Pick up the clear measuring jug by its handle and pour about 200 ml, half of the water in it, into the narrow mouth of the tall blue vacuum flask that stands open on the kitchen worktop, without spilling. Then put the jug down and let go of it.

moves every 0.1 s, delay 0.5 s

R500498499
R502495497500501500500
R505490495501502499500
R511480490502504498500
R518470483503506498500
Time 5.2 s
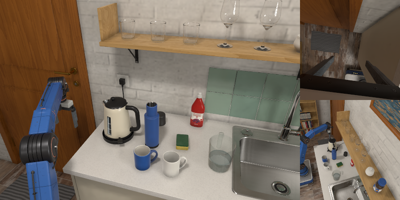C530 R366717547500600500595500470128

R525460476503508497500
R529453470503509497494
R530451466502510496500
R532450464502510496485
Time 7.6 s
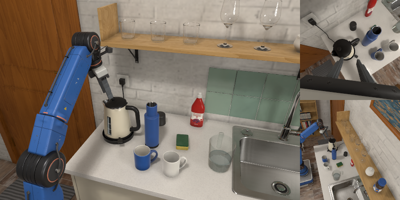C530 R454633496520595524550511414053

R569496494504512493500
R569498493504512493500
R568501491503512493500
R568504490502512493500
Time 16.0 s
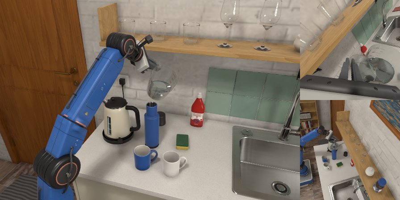C530 R503605513548557567529562427010

R489533529500502501500
R495529523499503500500
R498523517499503500500
R499515511498502500500
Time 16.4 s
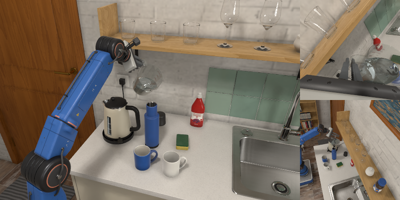C530 R488609526540552575532569435010

R500509506
R499502502499501499500
hold
R498497498
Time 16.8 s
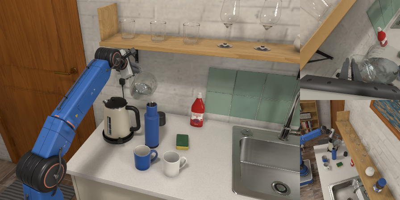C530 R484622537542552575530569435010

hold
hold
hold
hold
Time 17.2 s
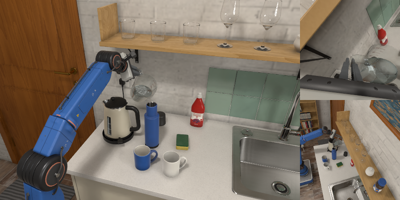C530 R485626540543552573529569434010

hold
hold
hold
hold
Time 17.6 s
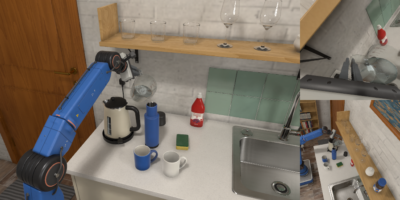C530 R485626540543552573529569434010

hold
hold
hold
hold
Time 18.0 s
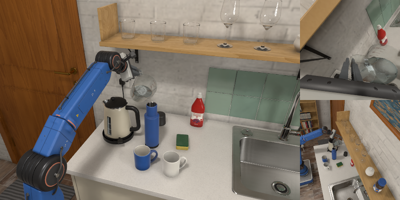C530 R485626540543552573529569434010

hold
R500496497501500500500
R502494495504500501500
R504492492507500502500
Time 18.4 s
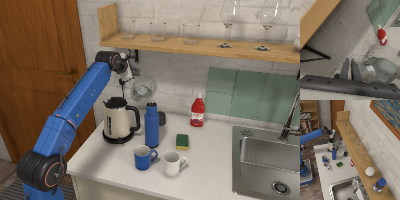C530 R485626540543552573529569434010

R505490491508500503500
R504488492509500504500
R502486495509500504500
R499487497507500503500
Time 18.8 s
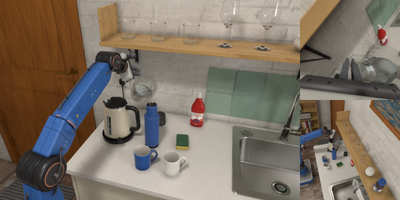C530 R485626539543551574529570435010

R499489497505501502500
R499492497503500501500
R499494497502500501500
hold
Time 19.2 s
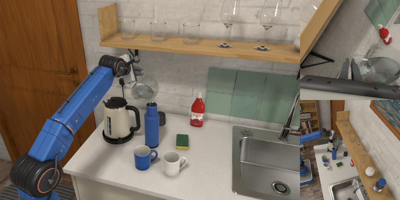C530 R488623537540543581524580445010

R498495498501500500500
R498495498501500500500
R499494497
R499495497501500500500
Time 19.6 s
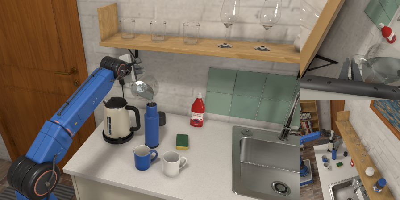C530 R488620536539539584522584451010

R499495498501500500500
R499495498501500500500
R499496498501500501500
R499495497
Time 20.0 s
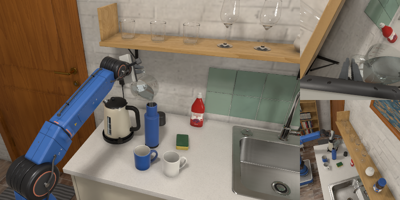C530 R488619536539537584521586453010

R499495497501500500500
R499495497501500500500
R499495498502500500500
R499495497
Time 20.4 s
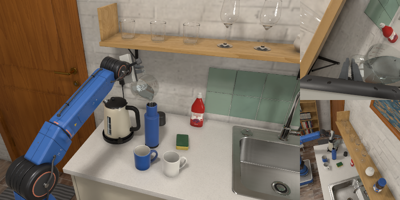C530 R488619535538536585520587455010

R499495497501500500500
R499495497501500501500
R498494497
R498495497501500500500
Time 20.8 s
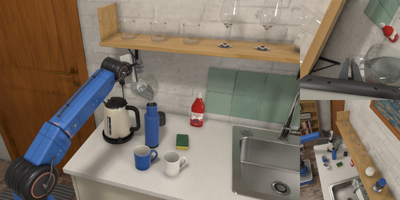C530 R489618535538535586519588456010

R498495497502500500500
R499495498
R500494497501500500500
R500495497501500500500
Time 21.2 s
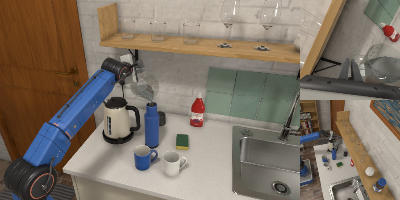C530 R489617534538533587518589458010

R499495497502500501500
R499495497
R499495497501500500500
R499495497502500500500
